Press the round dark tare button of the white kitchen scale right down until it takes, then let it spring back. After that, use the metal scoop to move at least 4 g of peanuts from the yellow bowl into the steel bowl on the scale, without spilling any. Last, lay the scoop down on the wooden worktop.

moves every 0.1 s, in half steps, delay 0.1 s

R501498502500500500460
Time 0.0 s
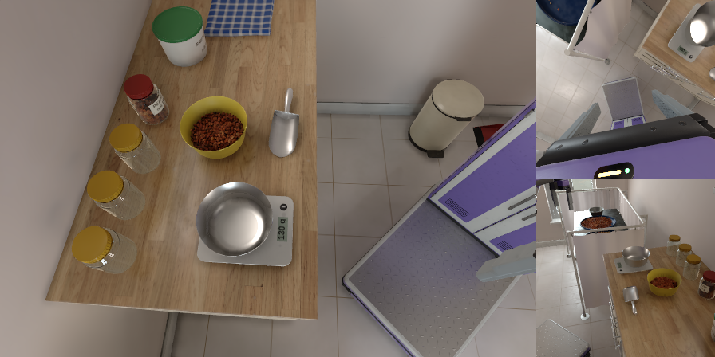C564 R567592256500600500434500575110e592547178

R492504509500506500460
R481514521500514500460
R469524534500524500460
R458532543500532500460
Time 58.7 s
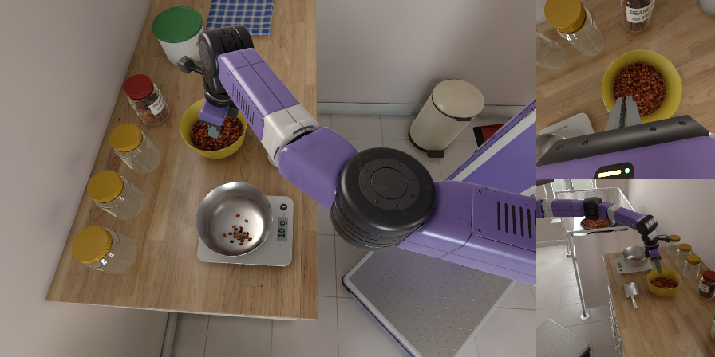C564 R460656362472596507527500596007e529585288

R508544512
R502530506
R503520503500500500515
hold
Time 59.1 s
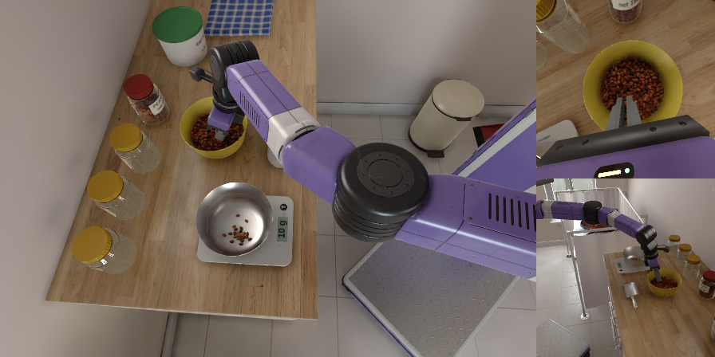C564 R461665366472596509529500596007e530590291

hold
hold
hold
hold
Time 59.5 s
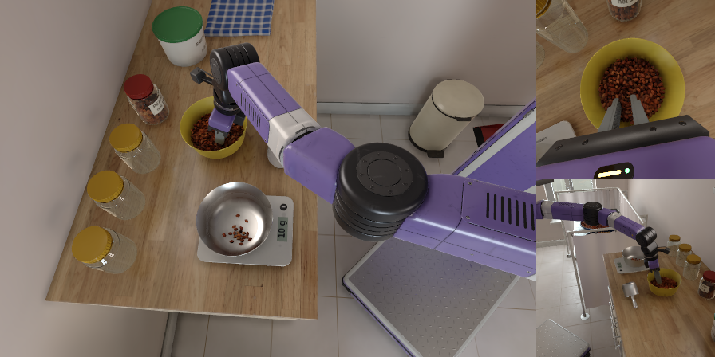C564 R461667366472596508529500596022e531591292

hold
R507470496
R516442494
R525416492
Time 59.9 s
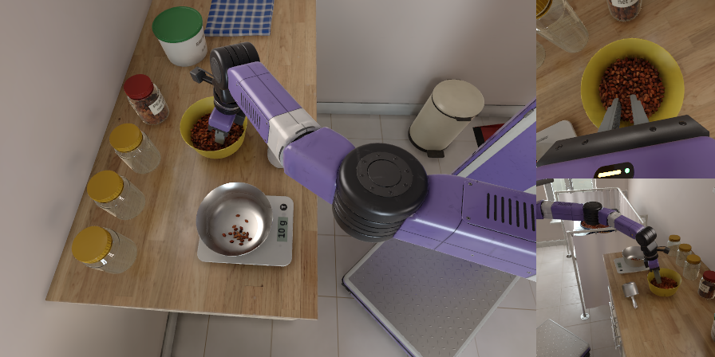C564 R461665366472596508529500596022e530590291

R535404489500500500540e489440465
R542398485499502496540e493434467
R551402483498504491540e497440471
R560408481495506488540e501448473
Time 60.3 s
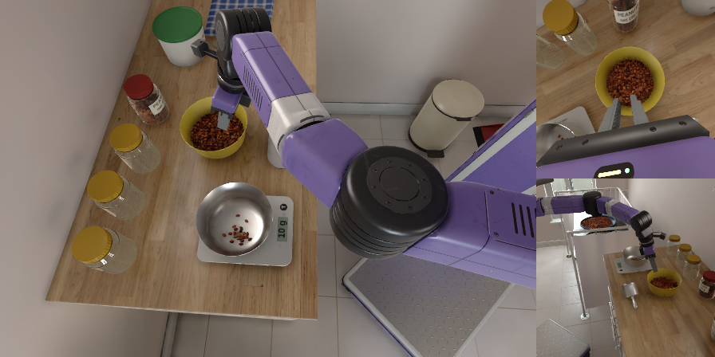C564 R468645363473596508530500595023e528578283

R563414481496508485540e503452479
R553430482497506487540
R541450486497504490526
R523472493
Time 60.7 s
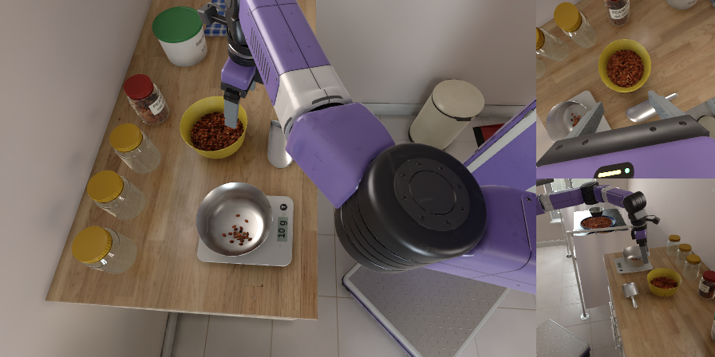C564 R481626359482598507535500594110e528566277

R509490498497502497500
hold
hold
hold
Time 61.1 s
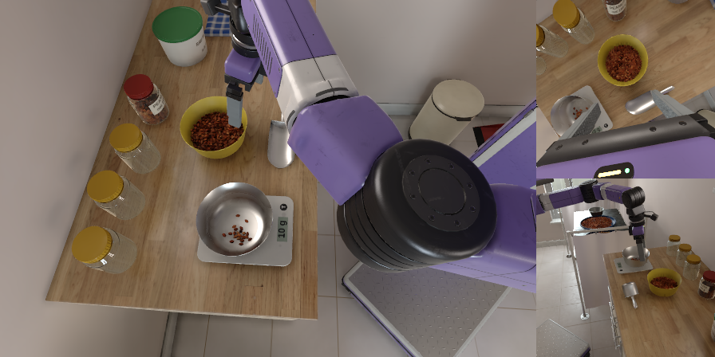C564 R483624359484598506536500593110e529566277

hold
hold
hold
hold
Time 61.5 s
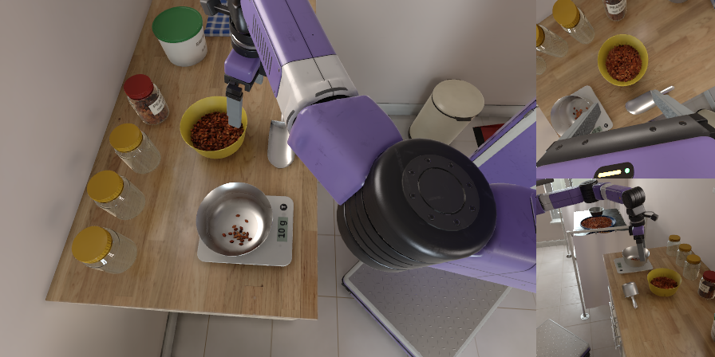C564 R483624359484599506536500593110e529566277

hold
hold
hold
hold
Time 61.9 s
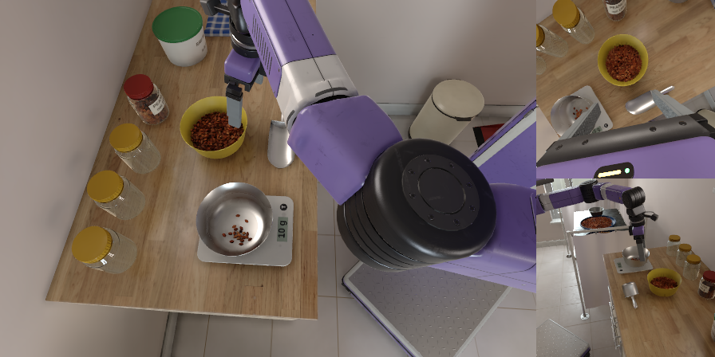C564 R483624359484599506536500593110e529566277

done
